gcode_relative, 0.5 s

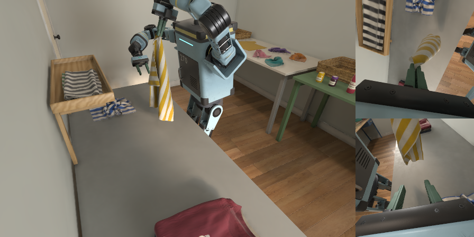R 323 -170 1073, -2 82 -58, 100 2 -1, 49. L 321 133 1380, 33 0 -94, -94 0 -33, 2. Base. Camera 715 1145 1611, -36 -75 -56, -90 44 0

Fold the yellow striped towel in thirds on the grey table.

T2 G91 G1 X0.0 Y0.0 Z0.0 A0.0 B0.0 C0.0 S0.1
